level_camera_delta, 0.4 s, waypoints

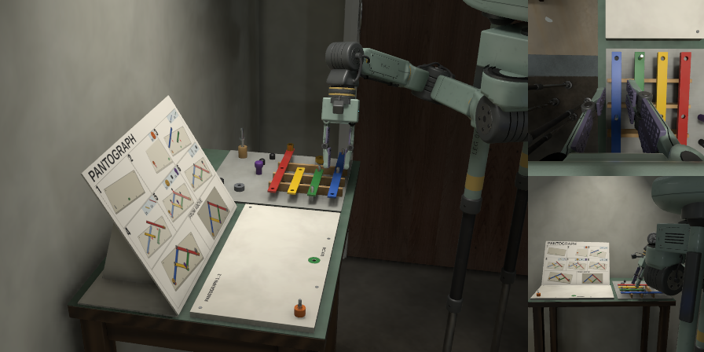R 172 626 1432, -7 94 -33, -98 0 21, 34. Base. Camera 706, 0 42 91, 100 0 0

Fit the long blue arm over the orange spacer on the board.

R499543500
